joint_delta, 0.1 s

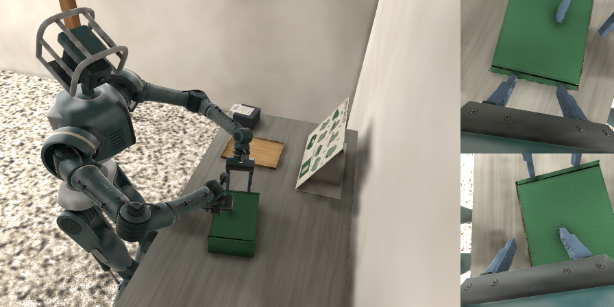R joints 82 39 -101 93 102 -52 -44, 483 -83 96, 1 47 -88, 100 1 2, 80. L joints 67 27 -76 74 91 -68 -49, 540 54 87, 0 -48 -88, -100 -2 1, 74. Torso joints 421. Base. Camera 626 -1062 1136, -9 78 -62, 99 13 2

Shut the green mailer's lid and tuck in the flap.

R499498500495502498497501 L500499497502493504505501 B500500500
